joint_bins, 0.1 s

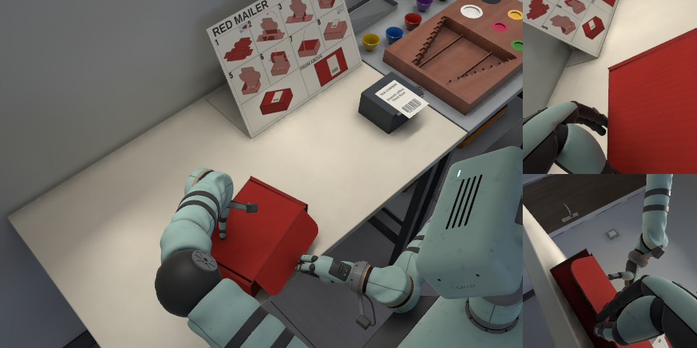R joints 36 33 -76 131 -16 -95 94, 388 -12 37, 69 10 -72, 65 36 67, 0, tips 13 34 105, 18 47 106, 3 42 106. L joints 115 36 -117 79 124 -40 26, 578 38 76, -17 15 -97, -73 65 22, 71, tips 12 2 105, 18 -82 105, 3 -81 105. Torso joints 212. Base. Camera 55 438 1116, 42 -42 -80, -72 -70 -1

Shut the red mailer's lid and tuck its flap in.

127 128 122 121 110 131 136 0 128 131 127 128 127 127 128 127 127 128 127 129 126 131 124 127 224 128 128 128 128 128 128 128 128 128 128 128 128 128
